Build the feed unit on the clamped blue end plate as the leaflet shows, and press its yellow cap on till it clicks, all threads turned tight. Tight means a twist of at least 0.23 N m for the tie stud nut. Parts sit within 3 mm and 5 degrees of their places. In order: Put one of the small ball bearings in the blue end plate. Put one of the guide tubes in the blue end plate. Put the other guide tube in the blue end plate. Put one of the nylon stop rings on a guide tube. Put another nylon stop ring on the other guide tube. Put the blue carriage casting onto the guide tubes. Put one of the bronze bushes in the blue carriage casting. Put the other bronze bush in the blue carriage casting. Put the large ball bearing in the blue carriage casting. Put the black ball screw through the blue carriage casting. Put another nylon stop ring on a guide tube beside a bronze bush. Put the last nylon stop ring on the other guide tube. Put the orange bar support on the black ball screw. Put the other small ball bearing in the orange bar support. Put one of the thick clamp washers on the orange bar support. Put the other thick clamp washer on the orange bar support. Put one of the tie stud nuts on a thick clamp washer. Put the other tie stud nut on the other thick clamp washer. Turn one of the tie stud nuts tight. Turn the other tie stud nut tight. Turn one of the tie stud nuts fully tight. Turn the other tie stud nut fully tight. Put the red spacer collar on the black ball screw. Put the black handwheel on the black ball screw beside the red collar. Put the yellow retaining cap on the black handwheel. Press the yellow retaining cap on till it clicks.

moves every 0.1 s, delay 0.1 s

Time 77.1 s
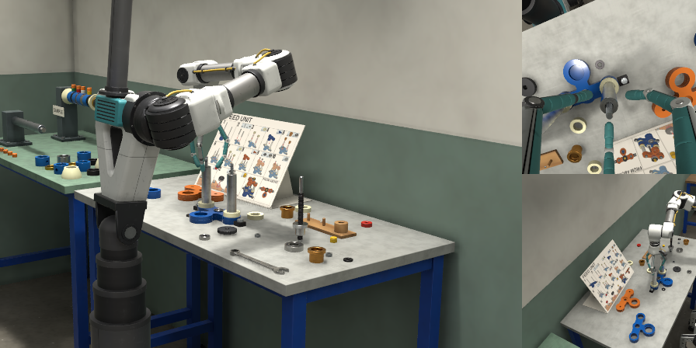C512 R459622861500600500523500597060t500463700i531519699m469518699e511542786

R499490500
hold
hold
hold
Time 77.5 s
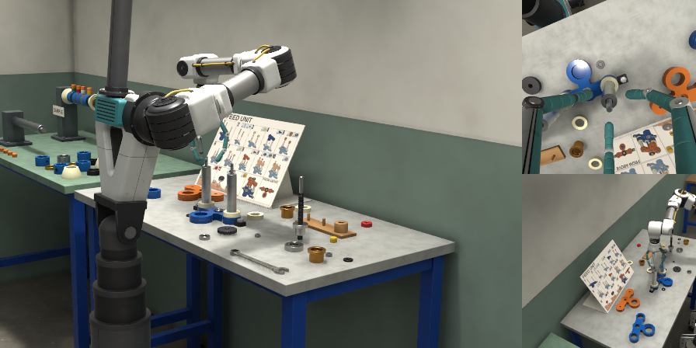C512 R459618861500600500523500597060t500463700i532519700m469518699e511540785

hold
hold
R499500500
R499501500
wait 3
B500501500
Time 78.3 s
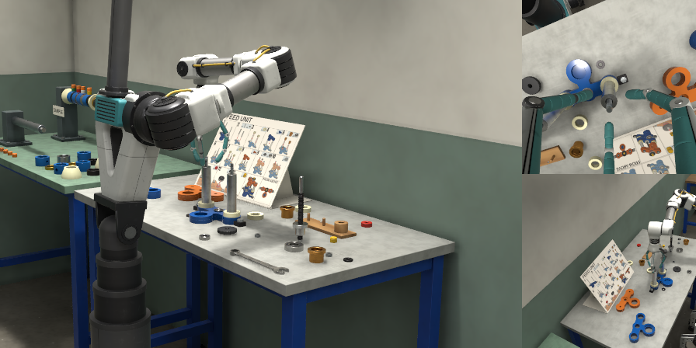C512 R460619861500600500523500597060t500463700i532519700m469518699e511540785

B498506500
B496516500
B492529500
B489541499
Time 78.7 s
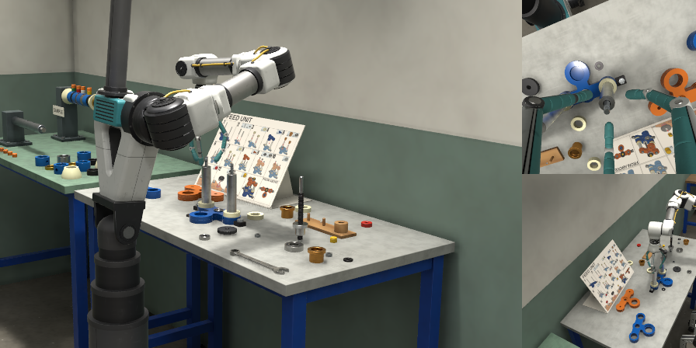C512 R458618862500600500523500597060t500463700i532519700m469518699e508540787

B486551499
R495500504 B485558500
B484562500
B483564499
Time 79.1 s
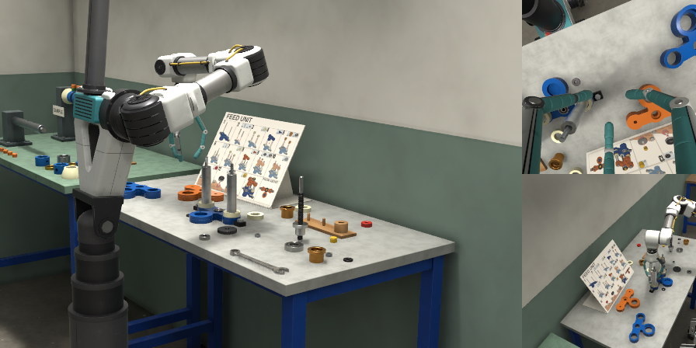C512 R438619878500600500523500597060t500463700i532519700m469518699e491540801

B483563499
B483560500
B485555500
B487549500
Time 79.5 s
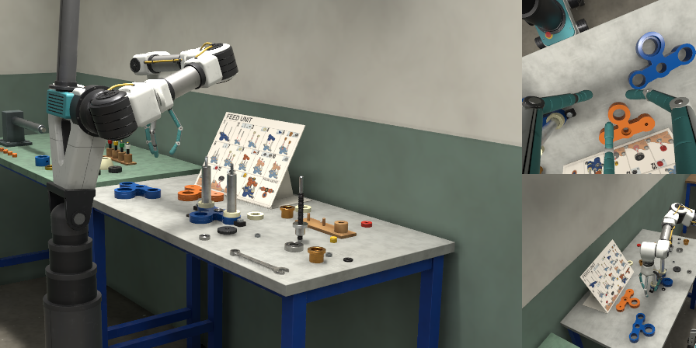C512 R419619893501600500523500597060t500463700i532519700m469518699e470540817

B489540500
B492529500
B495517500
hold
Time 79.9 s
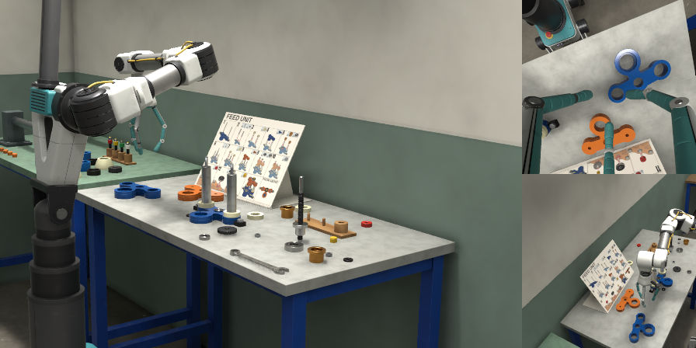C512 R405619905501600499523500597060t500463700i532519700m469518699e457540828

hold
hold
hold
hold
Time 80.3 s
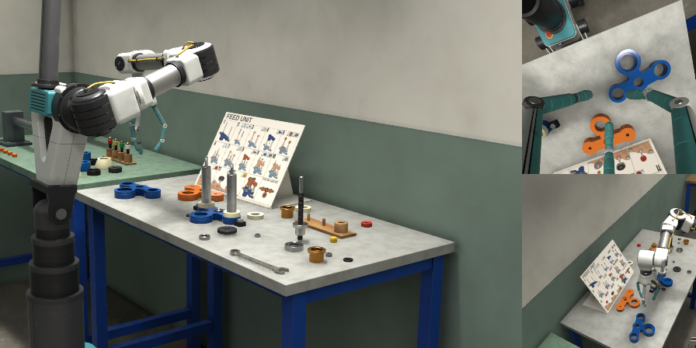C512 R405618904500600500523500597060t500463700i532519700m469518699e456540828

hold
hold
hold
hold
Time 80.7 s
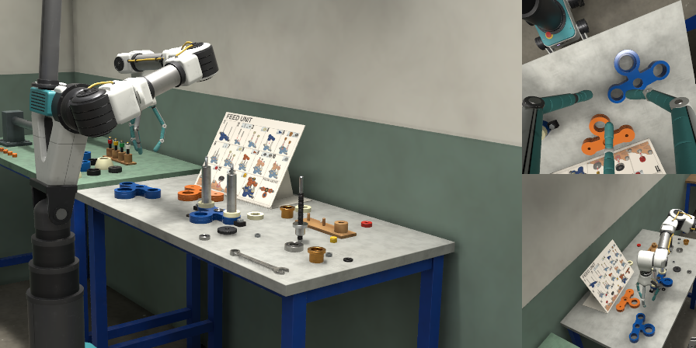C512 R404619905500600500523500597060t500463700i532519700m469518699e455540829

hold
R496507505500496500500t500496500i503502500m496502501
R493515511500491500500t500490500i508505500m491505501
R488528519500484500500t500485500i513507500m487507500
R485535525500480500500t500488500i511506500m489506500
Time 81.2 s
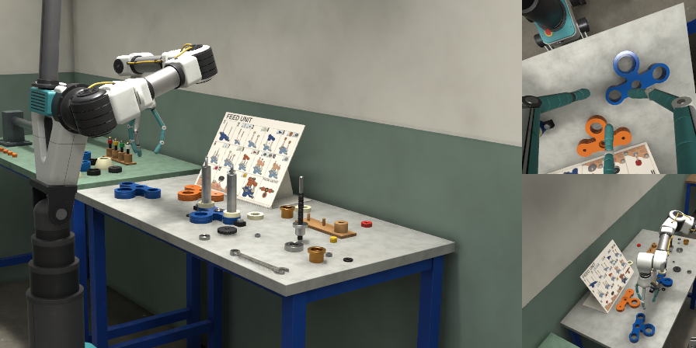C512 R403622907500600500517500599074t500456700i538522700m463522700e455541830

R484541528500477500500
R483543529500476499500
R484543528501476499500e477529523
R485541525501478500500
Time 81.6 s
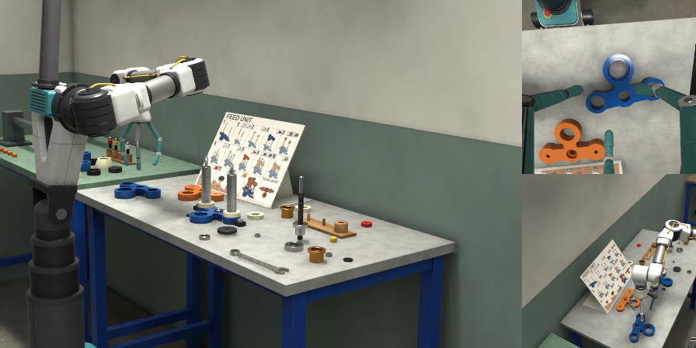C512 R399635916500600499491501600093t500447700i546526700m454526700e449551839

R488533520501483500500
R491525514501488500500
R495514508501493500500
R497506503
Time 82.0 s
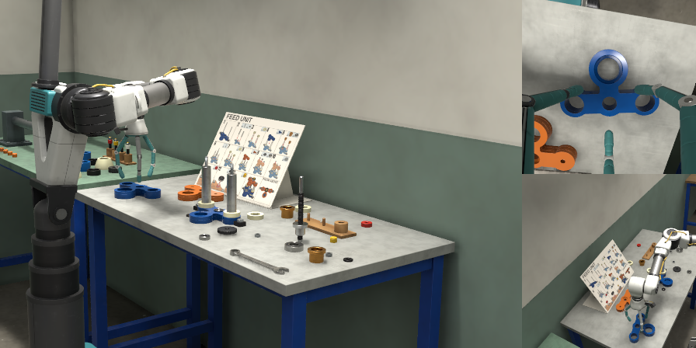C512 R395646923500600500473500596093t500447700i546526700m454526700e442559844

hold
hold
R500510497
R501520495
R501527495
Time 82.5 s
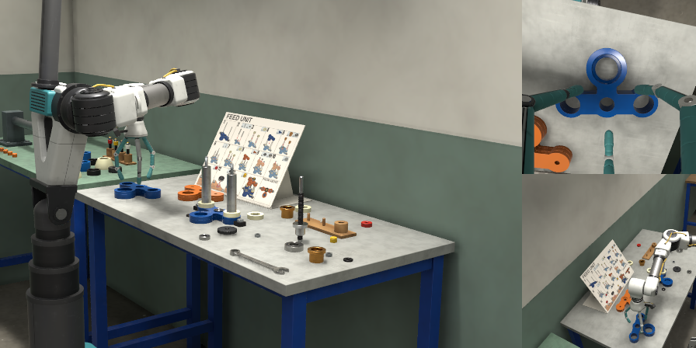C512 R394648923500600500470500595093t500447700i546526700m454526700e441561845

R501524497
R499516498
hold
hold
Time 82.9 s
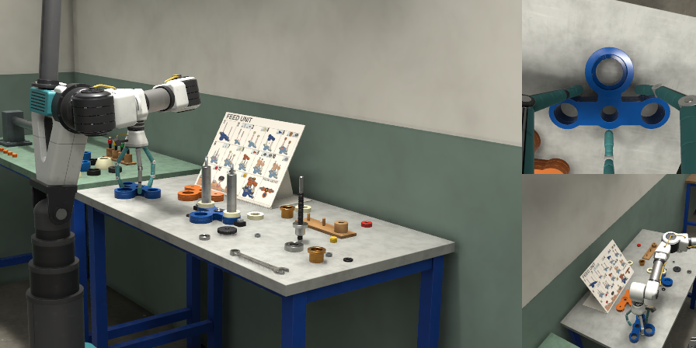C512 R395656922500600500470500595093t500447700i546526700m454526700e442566845

hold
hold
Rt500505500i495498500m505497500
Rt500511500i490495500m509495500
Rt500512500i490494500m510494500
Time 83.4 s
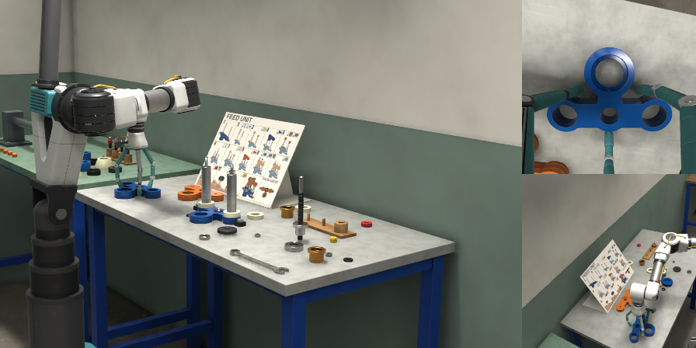C512 R395657922500600500470500595091t500448700i545526700m455526700e442566845

Rt500512500i490494500m510494500
Rt500512500i490494500m500500499
Rt500512500i489494500
R499499499t500513500i489494500
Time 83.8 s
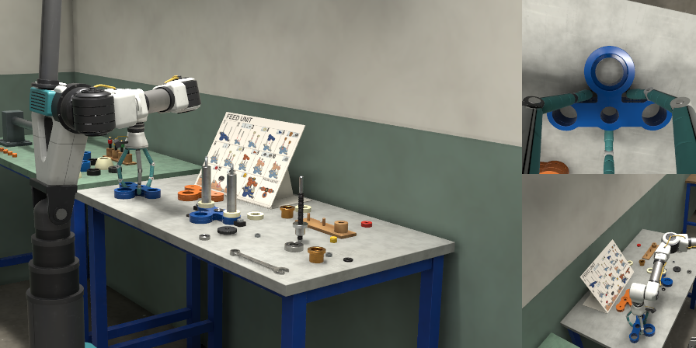C512 R395657922500600500470500595067t500462700i533519700m463521700e442566845

Rt500502499i498499499m503499500
Rt500509497i488493496m517490498
Rt500518493i476486490m530483493
Rt500526491i467482486m537478489
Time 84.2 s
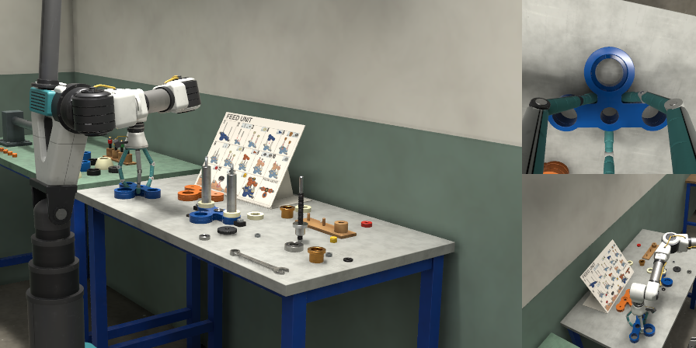C512 R395657922500600500470500595054t500473699i525514700m462522699e442566845

Ri469483487
R499497499
R499494499t500523493
R500486498e500490500
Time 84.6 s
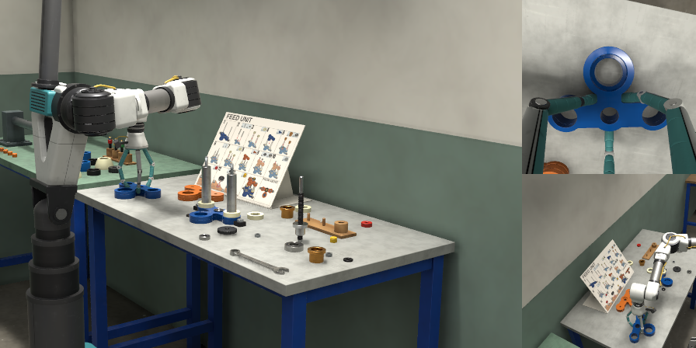C512 R395657922500600501470500595049t500475698i523512698m464521699e442566845

R502473496
R510460489
R520451478500501500500
R531448467500502500500
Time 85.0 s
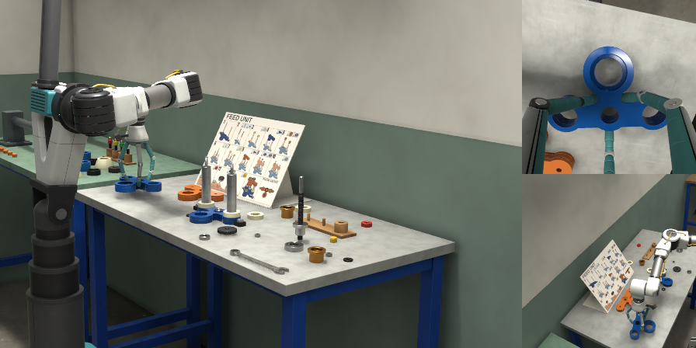C512 R396649920500600501470500595049t500475698i523512698m464522699e444562844

R536448461500503500500i469484488m535477489e540470463
R538450457499503500500e538469460
R538451458499503500500e536470457
R538452457499503500500e533473456
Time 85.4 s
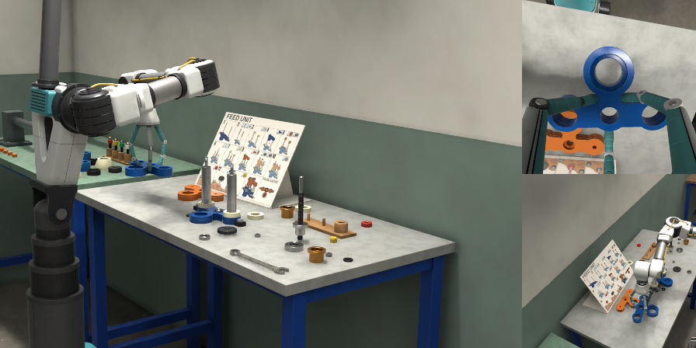C512 R409633908500600501473499596049t500475698i522512698m464521699e456552832

R537453458499503500500e530474455
R538452458499503500500
R537453458
R538453458499503500500
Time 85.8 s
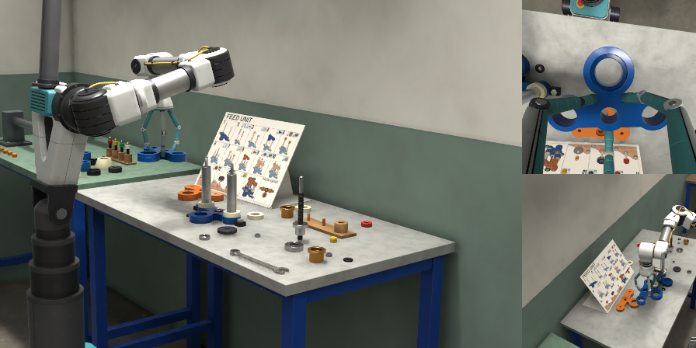C512 R422618894500600501476499597049t500475698i522512698m464521699e467542817

R537453458
R538455458499503499500e517481449
R540462456499503499500e516485447
R543472453499503499500e517493444
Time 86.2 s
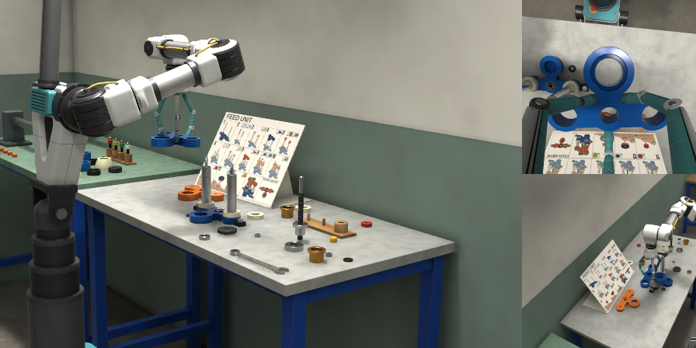C512 R435603880500600501479499598049t500475698i522512698m463521699e475536800

R545483450499504500500e518502441
R547492448500504500500e517508439
R547496448500504500500e515512437
R546502449499503500500e512515439
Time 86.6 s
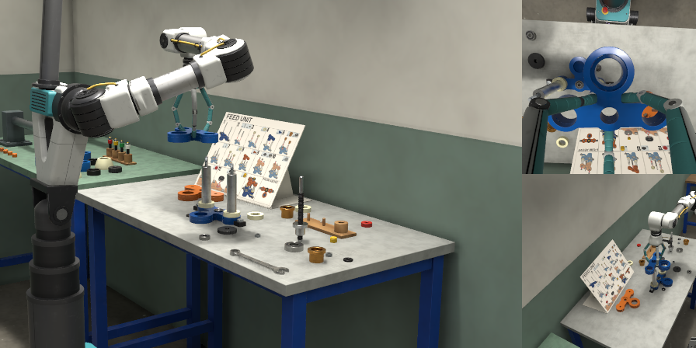C512 R449598865500600500483500599049t500475698i522512698m463521699e481535780

R544510451499503500500t500522493i470485488m536477488e509518442
R536523459499503500500e507521451
R524536472e506524466
R512541486
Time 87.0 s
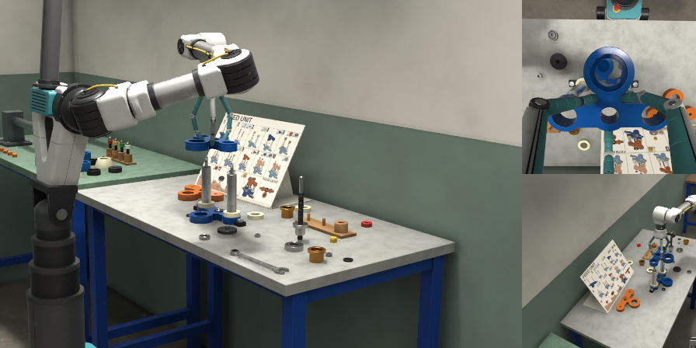C512 R466603847500600501487499599049t500475698i522512698m463520699e485541760

R503536495
R500523500
hold
hold
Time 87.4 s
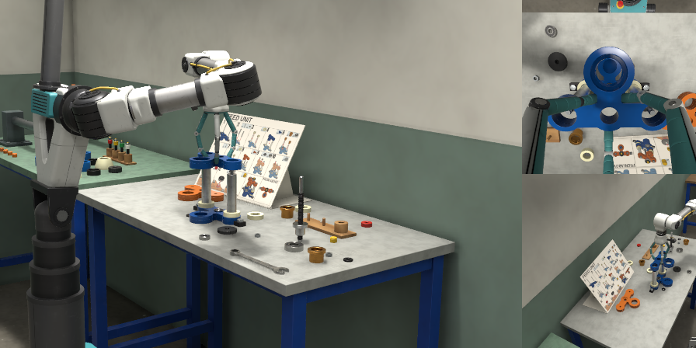C512 R468616845500600500487500599049t500475698i522512698m463520699e486547756

hold
R498497500
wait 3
R498496501
hold
hold
R497502501
R497509501
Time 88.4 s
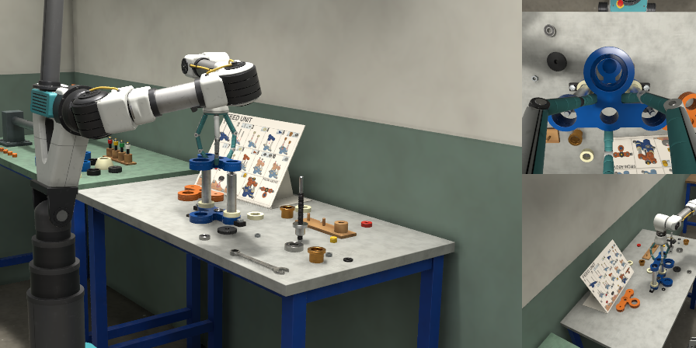C512 R468616845500600500488500599049t500475698i522512698m463520699e486548756

R497518501500501500500t500521494i471485489m537478487
R498526501
R498537500
R498547500
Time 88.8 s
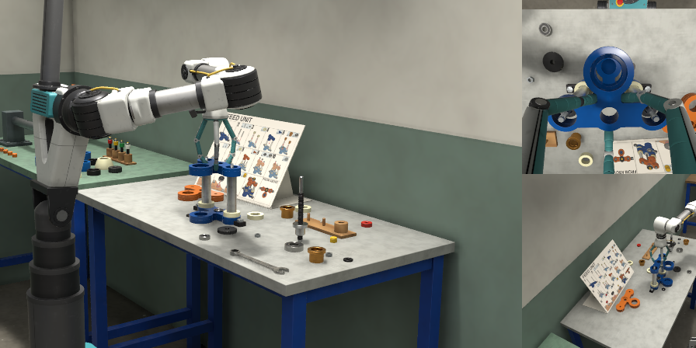C512 R468620846500600500488500599049t500475698i522512698m464521699e487551756

R498552500e504527500
R498552500e503526501
R498542500e502521500
R498531500e501516500
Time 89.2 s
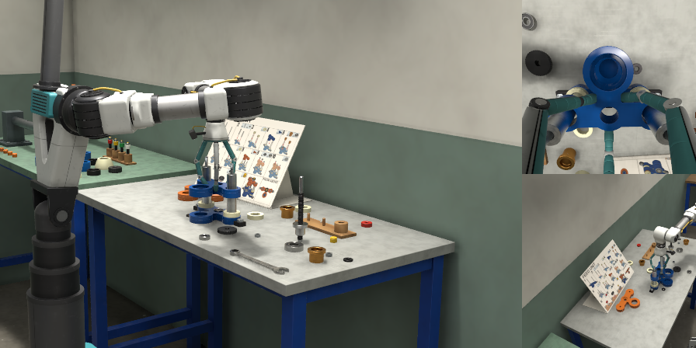C512 R468639846500600500489500599049t500475698i523512698m464521699e489559757

R498516500
Rm535477488
hold
Ri470487490
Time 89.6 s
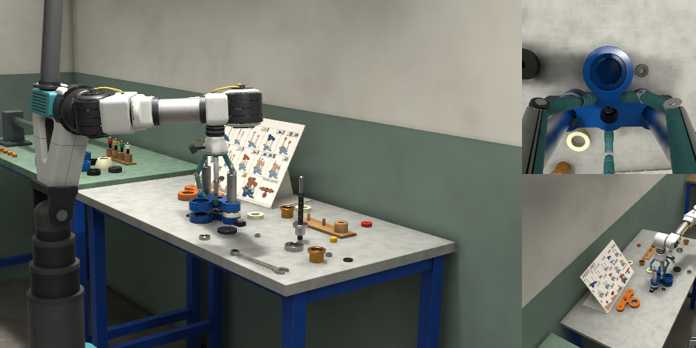C512 R468648846500600500488500599049t500475698i523512698m464521699e489564757

R499497500
hold
hold
hold
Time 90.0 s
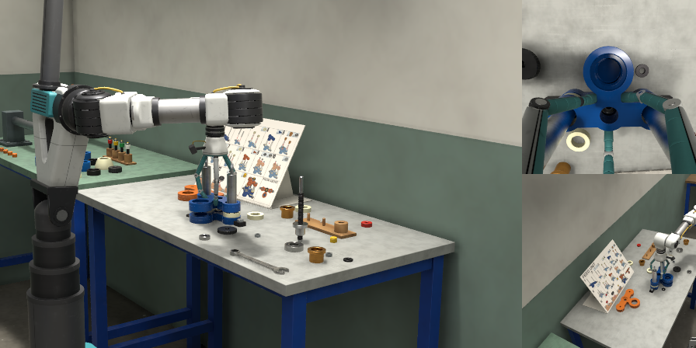C512 R468648845500600500488500599049t500475698i522512699m464520699e489564757

R500497500
hold
hold
Ri470487489m536476487
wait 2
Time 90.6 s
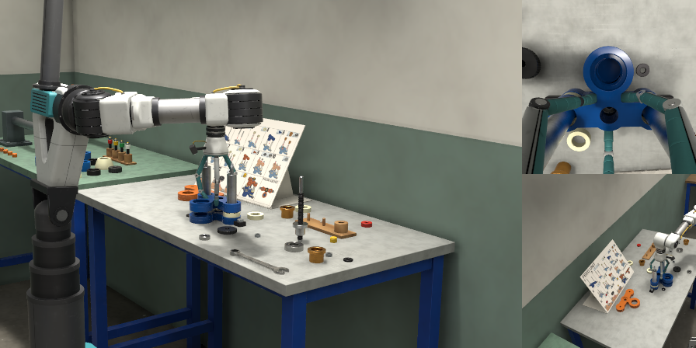C512 R468648845500600500488500599049t500475698i522512699m464520699e489564757

R498499501t500511497i485493495m519488495
Rt500501500i501500500m501500500
Rt500499500m500501500
R499497500t500499500i501501500m499501500
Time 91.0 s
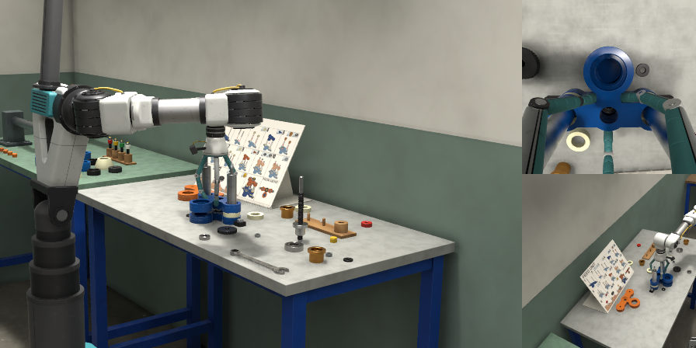C512 R468648846500600500488500599050t500474698i523512699m463520699e489564757

R499497500t500499500i501501500m499501500
R499495499t500498500i502501500m499501500
R501487496t500487500i512507500m493504500
R505476491t500480500i516510500m489507500
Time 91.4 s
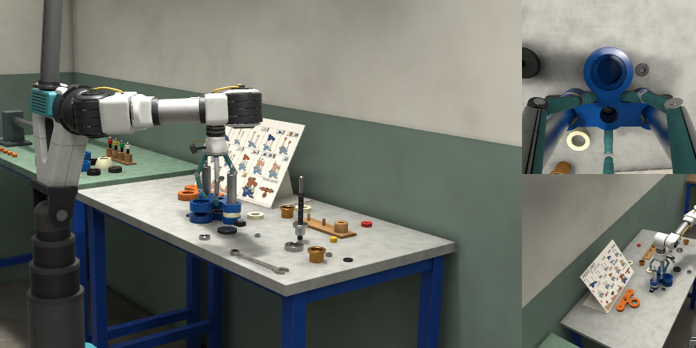C512 R468647846500600500488500599055t500471699i525513699m460522699e489564757

R513467478t500481500i517511500m488508500
R522462465m493504500
R530464454t500496500i504503500m499501500
R534467448t500499501m502499501
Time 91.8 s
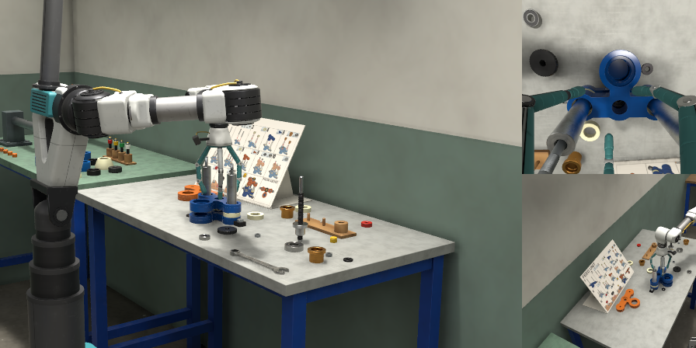C512 R472639840500600501488499599094t500449699i544525699m448530699e488560749

R536471446m503498501e484496444
R536472445m504498500e481496444
R536472445m504498500
R536471445m504498500
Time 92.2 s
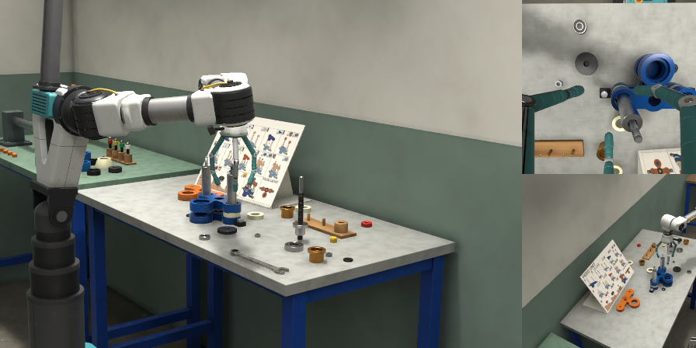C512 R483630824500600501488499599094t500448700i544525699m450528700e483558730

R536472445m503498500
R537473445
R537473445
R536472445
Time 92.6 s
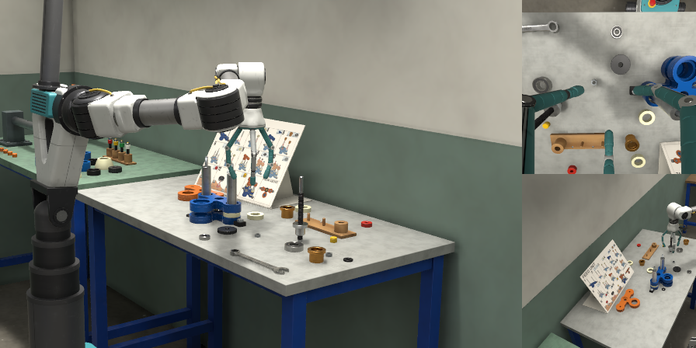C512 R497619804500600501488499599090t500448700i544526699m455526700e476559715

R536472445499501499500
R536474445e483502477
R536483444
R536495444
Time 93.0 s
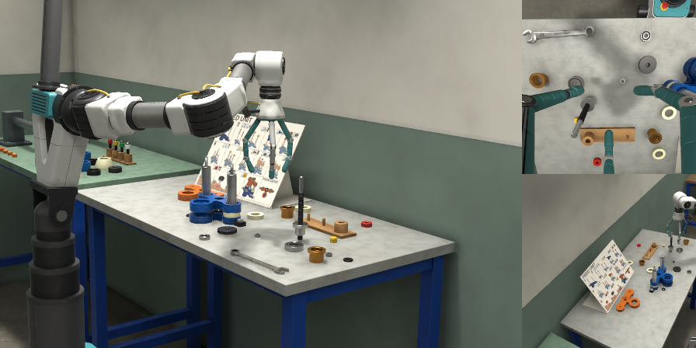C512 R510611785500600501489499599090t500448700i544526699m455526700e470561705

R534515447
R532532452
R529543456
R528548458
